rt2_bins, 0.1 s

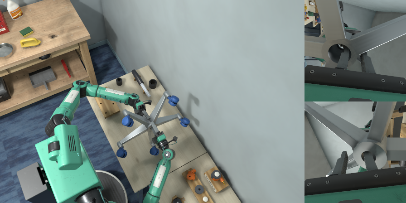R 572 63 317, 1 99 16, -1 16 -99, 36. L 573 109 307, 0 -96 26, 3 26 96, 26. Base. Camera 182 -493 1781, 28 41 -87, 86 -51 4

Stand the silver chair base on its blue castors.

0 128 128 128 128 128 128 168 128 128 128 128 128 128 235 128 128 128
